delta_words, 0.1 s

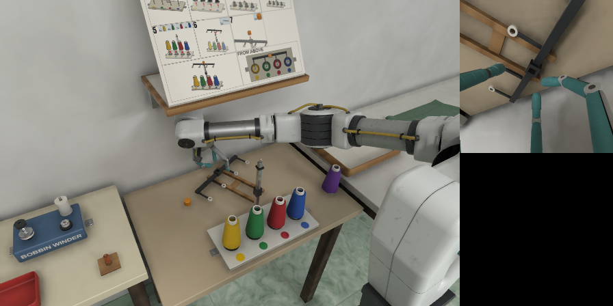R -44 725 840, 23 91 33, -82 0 58, 49, tips 0 -60 200, 14 8 200, -14 8 200. Camera 787, 1 63 78, 100 -2 0

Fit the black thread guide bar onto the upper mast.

R down 4 near 1 close 6t500504500i495498500m504497500
